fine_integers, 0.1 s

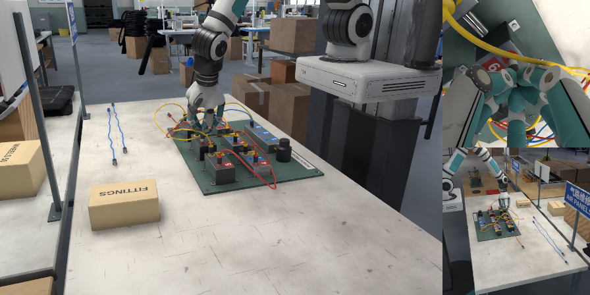R 525 12 102, 0 -28 -96, 2 -96 28, 6, tips 0 -11 147, 12 -4 147, 6 9 147, -6 9 147, -12 -4 148. Base. Camera 791 914 437, -31 -87 -39, -94 34 0
52527,1181,10190,28567,240,8,595,0,-1133,14708,1195,-377,14741,645,918,14661,-575,863,14681,-1199,-399,14787,0,0,0

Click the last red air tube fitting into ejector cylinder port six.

52626,1392,10045,29163,233,54,0,0,-1029,14658,969,-311,14713,-73,435,14196,31,626,14467,-1002,-329,14695,2,4,0
